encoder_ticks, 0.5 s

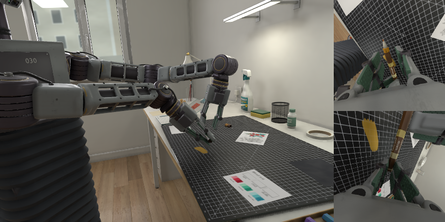R joints 78 -14 -94 63 43 -57 152, 625 321 78, 59 35 -73, 64 35 68, 16. L joints 66 55 -60 74 85 -108 -42, 591 429 102, -26 -13 -96, 82 50 -29, 40. Torso joints 255. Camera 887 -327 346, -53 82 -22, 84 53 -8
2938,1893,977,2763,2542,1403,3773,16,2800,2672,1371,2892,3020,814,1574,40,255

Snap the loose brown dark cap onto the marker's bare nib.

2938,1893,977,2764,2542,1403,3773,0,2802,2760,1399,2849,2963,845,1569,40,255
